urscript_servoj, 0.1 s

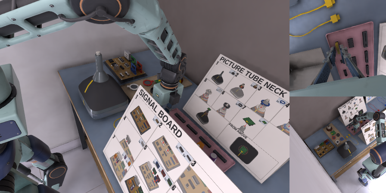R joints 40 63 39 91 -52 45 -70, 551 -123 52, 0 0 -100, 100 3 0, 18. Torso joints 423. Base. Camera 182 -525 624, 43 64 -64, 86 -51 6
servoj([0.7017, 1.1071, 0.6793, 1.5949, -0.9094, 0.7891, -1.2206])
rq_move(223)
set_torso([0.423])
set_base([0.000, 0.000, 0.0000])

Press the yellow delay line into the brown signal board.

servoj([0.6971, 1.1155, 0.6719, 1.5921, -0.9142, 0.7801, -1.2171])
